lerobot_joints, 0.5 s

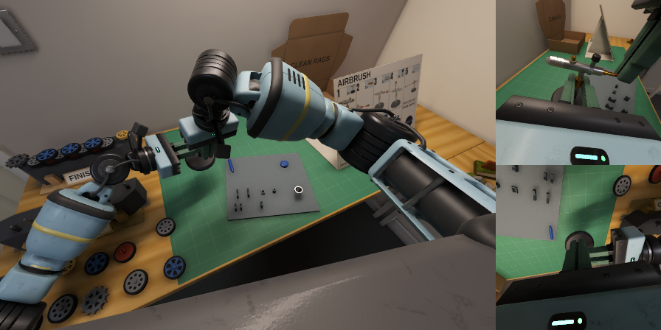R joints 98 13 -67 96 -112 97 53, 509 20 999, 20 19 -96, -39 92 11, 3. L joints 56 28 -35 99 -94 42 -51, 573 47 970, 41 -89 -21, -91 -38 -16, 13. Torso joints 438. Base. Head -11 50. Camera 172 -15 1344, 62 -13 -77, -20 -98 0
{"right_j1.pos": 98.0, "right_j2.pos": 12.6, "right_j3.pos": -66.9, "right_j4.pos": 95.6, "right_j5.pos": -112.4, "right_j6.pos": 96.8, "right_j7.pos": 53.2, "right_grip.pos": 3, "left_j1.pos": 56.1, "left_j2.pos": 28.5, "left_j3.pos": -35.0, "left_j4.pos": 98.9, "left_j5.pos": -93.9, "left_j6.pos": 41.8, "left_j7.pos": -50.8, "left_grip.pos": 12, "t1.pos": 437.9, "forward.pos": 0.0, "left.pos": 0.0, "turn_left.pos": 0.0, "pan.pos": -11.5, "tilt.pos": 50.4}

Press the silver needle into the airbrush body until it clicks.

{"right_j1.pos": 98.0, "right_j2.pos": 12.6, "right_j3.pos": -67.1, "right_j4.pos": 95.9, "right_j5.pos": -112.9, "right_j6.pos": 96.6, "right_j7.pos": 53.3, "right_grip.pos": 14, "left_j1.pos": 56.1, "left_j2.pos": 28.5, "left_j3.pos": -34.7, "left_j4.pos": 98.9, "left_j5.pos": -93.2, "left_j6.pos": 42.0, "left_j7.pos": -50.8, "left_grip.pos": 0, "t1.pos": 438.1, "forward.pos": 0.0, "left.pos": 0.1, "turn_left.pos": 0.0, "pan.pos": -11.4, "tilt.pos": 50.4}
